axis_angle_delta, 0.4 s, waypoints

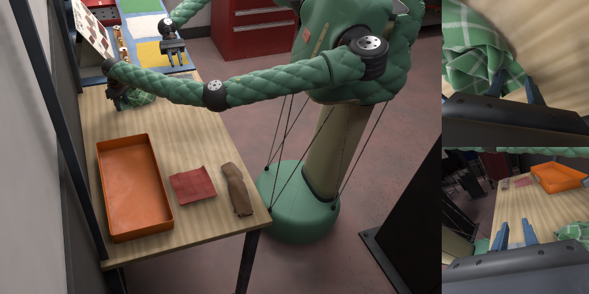R 649 -288 1006, 0 93 -36, 100 0 0, 28. L 921 -230 866, -6 -6 -100, 71 70 -8, 42. Base. Camera 967 1176 2011, -25 -65 -72, -95 31 5

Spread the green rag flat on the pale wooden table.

right position: 0.0 0.0 0.0
left position: 0.0 -0.1 -0.1; rotation: 0.63 -0.77 -0.11 2.6; gripper: 4.2
base: 0.0 0.0 0.0
